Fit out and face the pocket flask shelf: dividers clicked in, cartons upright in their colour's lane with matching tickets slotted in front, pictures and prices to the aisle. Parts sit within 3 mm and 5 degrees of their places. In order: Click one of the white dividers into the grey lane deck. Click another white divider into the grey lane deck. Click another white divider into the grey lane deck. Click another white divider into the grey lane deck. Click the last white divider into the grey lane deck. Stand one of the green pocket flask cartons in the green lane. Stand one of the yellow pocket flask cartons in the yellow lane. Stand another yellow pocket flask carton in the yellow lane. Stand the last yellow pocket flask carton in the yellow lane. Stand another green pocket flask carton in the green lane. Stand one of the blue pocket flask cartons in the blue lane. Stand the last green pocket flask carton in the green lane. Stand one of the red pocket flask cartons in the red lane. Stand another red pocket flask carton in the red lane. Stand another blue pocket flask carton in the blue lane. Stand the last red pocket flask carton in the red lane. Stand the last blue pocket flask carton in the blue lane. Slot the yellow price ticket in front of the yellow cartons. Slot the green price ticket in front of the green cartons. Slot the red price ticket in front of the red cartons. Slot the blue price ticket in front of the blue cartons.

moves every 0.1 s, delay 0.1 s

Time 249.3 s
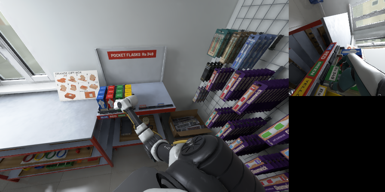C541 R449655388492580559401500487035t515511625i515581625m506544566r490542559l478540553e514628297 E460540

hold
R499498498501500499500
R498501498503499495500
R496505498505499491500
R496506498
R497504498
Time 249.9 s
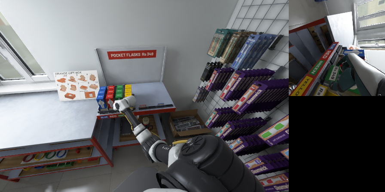C541 R448656388497578562401508486035t515511625i515581625m506544566r490542559l478540553e511627296 E460540

R499502498
R499502498500500501500
R500502498500500503500
R501501499499500505500
R502500499
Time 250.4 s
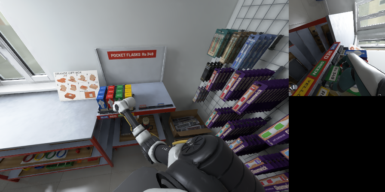C541 R448658388496578563401506486036t515511625i515580625m506544566r490542559l478540553e510628295 E460540

R501499499500500502500
hold
hold
hold
R500500499500500502500
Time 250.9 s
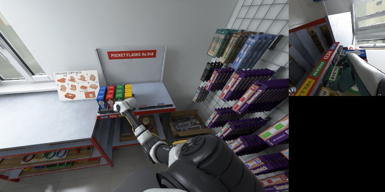C541 R448659388494578562401503486036t515511625i515580625m506544566r490542559l478540553e512628295 E460540

R501502500499501503500
R501503500
R500502499t499505500i500496500
Rt500502500i500499500
Rt500499500i500501500
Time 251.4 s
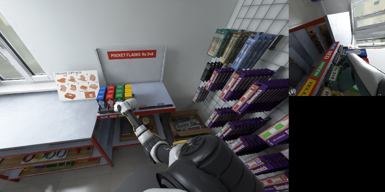C541 R448660388492578562401501487036t515511625i515580625m506544566r490542559l478540553e513628295 E460540

Rt500497500i500503500
Ri500502500
hold
Rt501500500i500501500m500500503r500500502l500500502
Rt500501500m500500505r500500503l500500503
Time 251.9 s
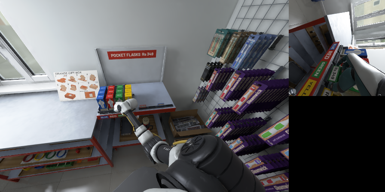C541 R448660388492578562401501487040t515508625i515583625m506544567r490542559l478540553e513628295 E460540

Ri500501500m500500506r500500504l500500503
Rl500500503
Rm500500503r500500502
Rr500500502
Rl501500501
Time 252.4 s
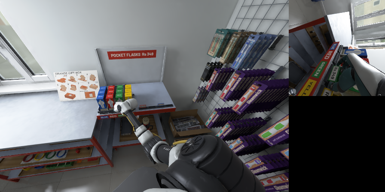C541 R448660388492578561401501487039t515509625i515584625m506543574r490542564l478540558e513628295 E460540

Rr500499501
R500494499r500499501
R500487499l500499501
R504479498
R511472497r500500501
R526473498t500495500i500505500
